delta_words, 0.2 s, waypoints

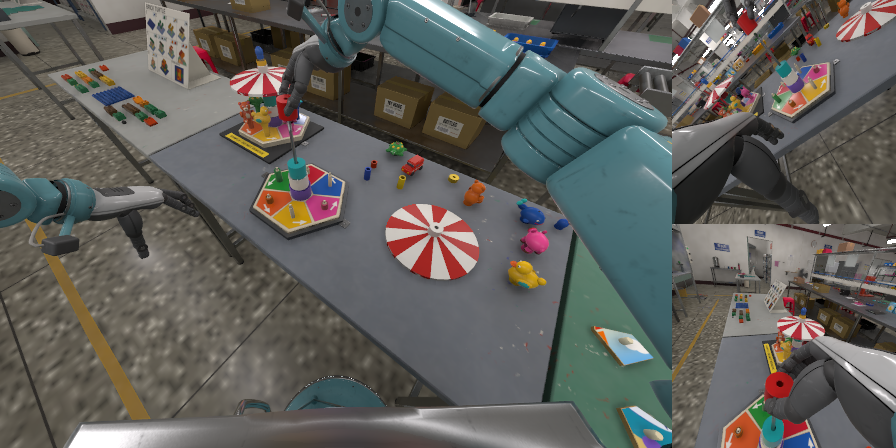R -98 210 470, -54 83 -15, -26 0 97, 32, tips 15 22 124, 22 69 125, 4 69 125. L -342 374 269, 0 100 0, -47 0 -88, 96, tips 15 12 123, 21 -106 124, 4 -106 125. Base. Camera 484, 0 79 61, 100 0 0

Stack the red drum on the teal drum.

R left 1 down 5 ccw 1 tipright 2 close 15t502528491i499481494m501489497 L right 0 B500500500
